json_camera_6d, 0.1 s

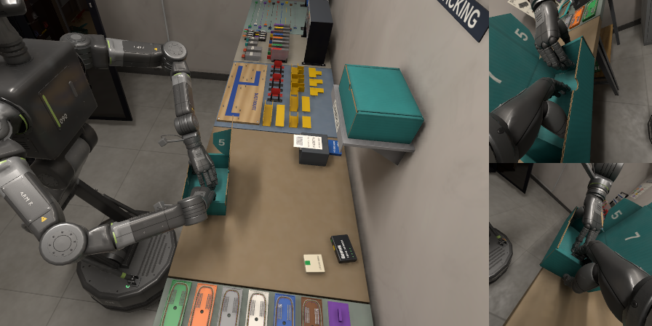R -155 157 1022, -2 59 81, 5 -81 59, 19, tips 15 33 123, 22 66 125, 4 67 125, -12 68 121, -28 66 109. L -170 68 1127, -1 70 71, -51 -62 60, 92, tips 15 5 124, 21 -103 125, 4 -103 125, -13 -103 122, -28 -102 103. Base. Camera 1733, 2 -69 -72
{"right": {"position": [-0.155, 0.157, 1.022], "rotation": [-0.999, -0.050, 0.013, 0.049, -0.809, 0.586], "gripper": 0.019, "thumb": [0.015, 0.033, 0.123], "index": [0.022, 0.066, 0.125], "middle": [0.004, 0.067, 0.125], "ring": [-0.012, 0.068, 0.121], "little": [-0.028, 0.066, 0.109]}, "left": {"position": [-0.170, 0.068, 1.127], "rotation": [-0.862, 0.352, -0.365, -0.507, -0.619, 0.600], "gripper": 0.092, "thumb": [0.015, 0.005, 0.124], "index": [0.021, -0.103, 0.125], "middle": [0.004, -0.103, 0.125], "ring": [-0.013, -0.103, 0.122], "little": [-0.028, -0.102, 0.103]}, "base": [0.000, 0.000, 0.000]}

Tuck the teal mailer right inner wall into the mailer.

{"right": {"position": [-0.153, 0.154, 1.016], "rotation": [-0.998, -0.052, 0.018, 0.054, -0.848, 0.527], "gripper": 0.001, "thumb": [0.017, 0.053, 0.116], "index": [0.021, 0.051, 0.121], "middle": [0.004, 0.060, 0.122], "ring": [-0.012, 0.067, 0.121], "little": [-0.028, 0.064, 0.108]}, "left": {"position": [-0.172, 0.071, 1.136], "rotation": [-0.861, 0.353, -0.366, -0.508, -0.632, 0.586], "gripper": 0.091, "thumb": [0.013, 0.004, 0.124], "index": [0.021, -0.103, 0.126], "middle": [0.003, -0.100, 0.126], "ring": [-0.013, -0.103, 0.122], "little": [-0.028, -0.102, 0.103]}, "base": [0.000, 0.000, 0.000]}
